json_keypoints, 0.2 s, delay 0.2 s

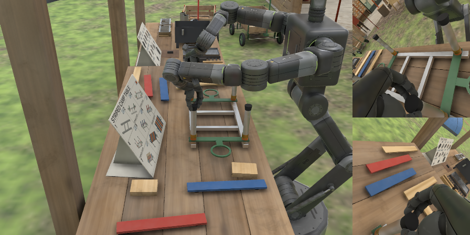R 513 -198 1000, 0 0 -100, 46 -89 0, 21, tips 15 29 124, 24 65 125, 5 66 125, -10 43 56, -22 42 51. L 524 181 1000, -1 -1 -100, 71 71 -1, 21, tips 15 -29 124, 24 -66 125, 6 -65 125, -10 -42 56, -22 -42 51. Base. Camera 617 1492 1717, -1 -86 -51, -100 2 -1
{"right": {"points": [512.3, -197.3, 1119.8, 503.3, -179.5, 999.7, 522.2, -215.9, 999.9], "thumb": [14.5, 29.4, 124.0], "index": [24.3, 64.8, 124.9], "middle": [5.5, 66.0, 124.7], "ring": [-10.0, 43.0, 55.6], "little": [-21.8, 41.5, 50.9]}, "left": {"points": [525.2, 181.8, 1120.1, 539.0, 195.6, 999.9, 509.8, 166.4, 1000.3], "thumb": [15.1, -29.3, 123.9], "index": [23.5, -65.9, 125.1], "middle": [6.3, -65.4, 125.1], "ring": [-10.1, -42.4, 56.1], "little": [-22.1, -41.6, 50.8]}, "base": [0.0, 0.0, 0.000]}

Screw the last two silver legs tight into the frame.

{"right": {"points": [512.4, -198.4, 1120.4, 497.8, -182.0, 1000.3, 527.2, -215.5, 1000.5], "thumb": [14.3, 27.1, 124.4], "index": [24.1, 66.0, 125.0], "middle": [5.4, 68.4, 125.1], "ring": [-10.1, 43.3, 55.3], "little": [-21.1, 40.7, 51.8]}, "left": {"points": [524.4, 181.8, 1120.8, 535.3, 200.0, 1000.6, 511.8, 161.8, 1001.1], "thumb": [15.3, -26.8, 124.3], "index": [23.8, -68.1, 125.3], "middle": [6.4, -66.5, 125.1], "ring": [-10.5, -41.9, 56.7], "little": [-21.7, -41.6, 50.7]}, "base": [0.0, 0.1, 0.000]}
